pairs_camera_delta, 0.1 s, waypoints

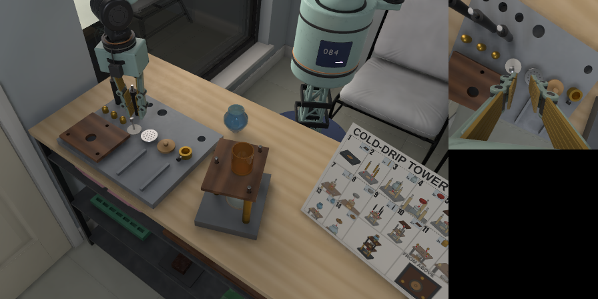R -282 -127 1212, 1 67 74, 97 18 -18, 28. Base. Camera 1774, 1 -67 -74

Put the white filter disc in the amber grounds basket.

position x=-22 y=-3 z=+22 rotation rx=-0.1 ry=-0.7 rz=+0.9 | base forward=+0 left=+0 turn_left=+0.0
